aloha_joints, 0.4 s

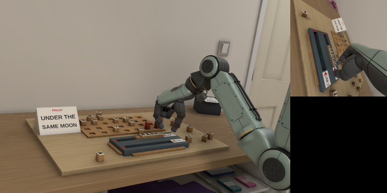R joints 4 -2 133 12 -92 -37, 513 10 78, 16 -21 -96, 84 54 2, 12, tips 20 34 149, 21 78 150, 8 52 89, -14 48 79. Torso joints 661. Camera -211 729 398, 75 -62 -22, -61 -78 12
[0.077, -0.040, 2.328, 0.202, -1.604, -0.651, 0.10, 0.020, 0.034, 0.149, 0.021, 0.078, 0.150, 0.008, 0.052, 0.089, -0.014, 0.048, 0.079, 0.661]

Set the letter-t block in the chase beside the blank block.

[0.396, 0.041, 2.233, 0.619, -1.833, -1.180, 0.10, 0.020, 0.034, 0.149, 0.021, 0.078, 0.150, 0.008, 0.052, 0.089, -0.014, 0.048, 0.079, 0.661]
